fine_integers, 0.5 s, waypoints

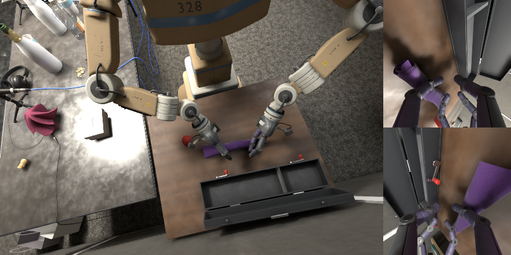R 499 -46 48, 61 42 -67, -71 -9 -70, 22, tips 0 -22 146, 0 17 146. L 508 46 46, 53 -53 -66, 67 -22 71, 20, tips 0 22 146, 0 -15 145. Base. Camera 629 -106 797, -33 -6 -94, 20 97 -14
49931,-4557,4815,-18466,14092,-3221,2234,0,-2172,14589,0,1722,14588,50824,4648,4572,19589,12192,2406,1994,0,2187,14611,0,-1467,14512,0,0,0

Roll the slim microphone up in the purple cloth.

53376,-5115,5093,-17364,12619,-4812,3563,0,-2183,14594,0,3090,14884,54255,4542,5037,18299,10874,3942,3317,0,2189,14611,0,-2830,14830,27,-26,-1
